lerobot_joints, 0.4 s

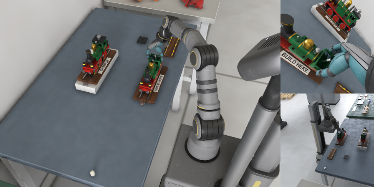R joints 64 29 12 76 15 63 -57, 379 -365 123, -24 5 -97, 97 -3 -25, 47, tips 13 8 105, 20 70 105, 6 65 104. Torso joints 465. Base. Camera 92 698 1061, 22 -64 -74, -95 -32 -1
{"j1.pos": 64.1, "j2.pos": 29.3, "j3.pos": 11.9, "j4.pos": 76.2, "j5.pos": 15.0, "j6.pos": 63.2, "j7.pos": -56.7, "grip.pos": 58, "thumb_x.pos": 12.7, "thumb_y.pos": 7.8, "thumb_z.pos": 104.8, "index_x.pos": 19.9, "index_y.pos": 69.7, "index_z.pos": 105.0, "middle_x.pos": 5.6, "middle_y.pos": 65.4, "middle_z.pos": 104.5, "t1.pos": 464.8, "forward.pos": 0.0, "left.pos": 0.0, "turn_left.pos": 0.0}

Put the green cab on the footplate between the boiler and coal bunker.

{"j1.pos": 64.1, "j2.pos": 29.4, "j3.pos": 11.9, "j4.pos": 76.1, "j5.pos": 15.0, "j6.pos": 63.2, "j7.pos": -56.7, "grip.pos": 97, "thumb_x.pos": 12.6, "thumb_y.pos": -5.6, "thumb_z.pos": 104.8, "index_x.pos": 19.7, "index_y.pos": 89.4, "index_z.pos": 104.5, "middle_x.pos": 5.7, "middle_y.pos": 83.1, "middle_z.pos": 105.5, "t1.pos": 464.8, "forward.pos": 0.0, "left.pos": 0.0, "turn_left.pos": 0.0}
